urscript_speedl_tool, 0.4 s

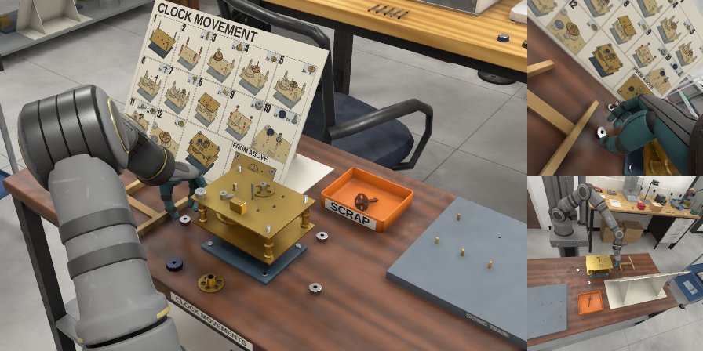R -141 667 860, 0 100 -1, 73 0 68, 25, tips 13 20 105, 20 58 106, 5 58 105. Base. Camera 702, 0 57 82, 100 1 0

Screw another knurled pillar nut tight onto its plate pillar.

speedl(in_tool([-0.001, -0.001, 0.035, 0.00, 0.00, 0.00]), a=5)
rq_move(175)
set_thumb([0.000, 0.000, 0.000])
set_index([0.000, 0.000, 0.000])
set_middle([0.000, 0.000, 0.000])
set_base([0.000, 0.000, 0.000])
